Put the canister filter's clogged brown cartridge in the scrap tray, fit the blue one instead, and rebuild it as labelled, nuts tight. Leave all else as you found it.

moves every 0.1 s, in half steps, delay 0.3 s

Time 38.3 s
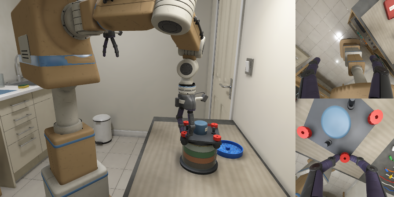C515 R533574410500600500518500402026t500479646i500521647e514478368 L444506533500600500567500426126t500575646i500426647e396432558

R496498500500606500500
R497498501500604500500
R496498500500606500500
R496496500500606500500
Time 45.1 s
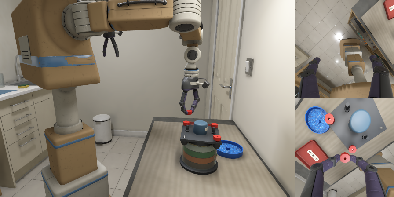C515 R545567446500600500410499457021t500482646i500519647e526476402 L444506533500600500567500426126t500575646i500426647e396432558

R505572527501604498500
R503576520501606498500i500495498
R503576516501604498500t500504498
R500576511501602498500i500494498
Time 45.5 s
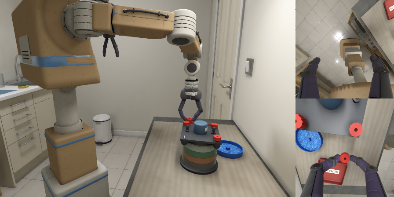C515 R547583455500600499406500534020t500482646i500519647e525487414 L444506533500600500567500426126t500575646i500426647e396432558

R500572506501596498500
R497562503501580498500t500504499i500493498
R497550501501564498500t500509497i500486495
R498532499501534498500t500515494i500477490
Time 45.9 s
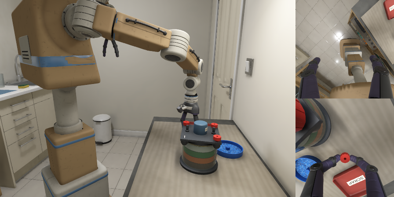C515 R548600458500600499455500589020t500482646i500519646e521500422 L444506533500600500567500426126t500575646i500426647e396432558

R496520499t500516493i500476489
R496508500t500515494i500478491
R496500500t500514495i500480492
Rt500513495
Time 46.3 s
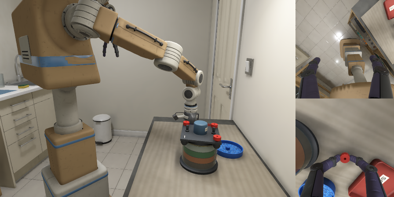C515 R548609458500600499483501599018t500483645i500517646e516507428 L444506533500600500567500426126t500575646i500426647e396432558

Ri500481492
Ri500482493
Rt500512495
R495494496i500483494
R493494495t500512496
hold
Rt500511496
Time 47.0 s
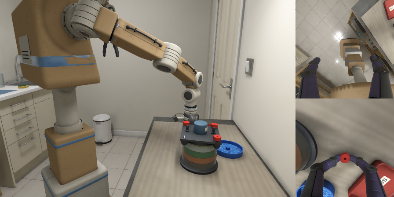C515 R549609458500600499483501599018t500483645i500518646e516507428 L444506533500600500567500426126t500575646i500426647e396432558

Rt500510496i500485494
Rt500508497i500487495
Rt500504499i500493498
Rt500501500i500499500
Rt500498500i500502500
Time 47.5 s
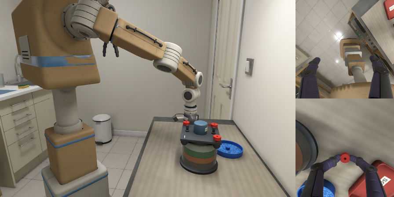C515 R548609458500600499483501599019t500483646i500518646e516507427 L444506533500600500567500426126t500575646i500426647e396432558

Rt500496500i500504500
R496482499500504500500
R494458498500510500500t500497500
R494430498500522500500
